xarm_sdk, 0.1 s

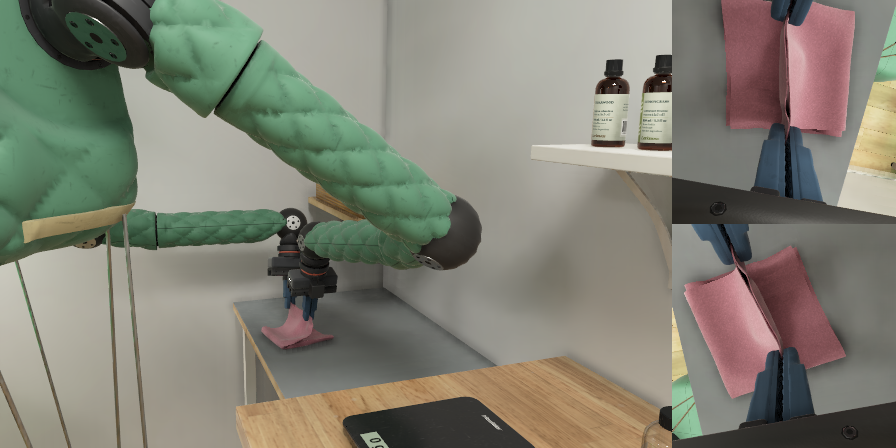R 716 8 870, 15 26 -95, 84 -54 -1, 2. L 754 103 868, -24 -18 -95, -84 53 11, 2. Base. Camera -360 -895 1360, 78 60 -18, 61 -80 0
right.set_servo_cartesian([715.8, 8.3, 870.1, -179.2, -17.4, 57.4])
right.set_gripper_position(17)
left.set_servo_cartesian([754.4, 103.2, 867.7, 173.4, -16.3, -120.3])
left.set_gripper_position(17)
base.move(0.0, 0.0, 0.0)

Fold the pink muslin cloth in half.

right.set_servo_cartesian([700.1, 17.5, 891.9, -181.3, -16.4, 59.0])
right.set_gripper_position(8)
left.set_servo_cartesian([737.3, 112.4, 887.5, 176.7, -16.4, -120.2])
base.move(-0.1, -0.1, 0.0)
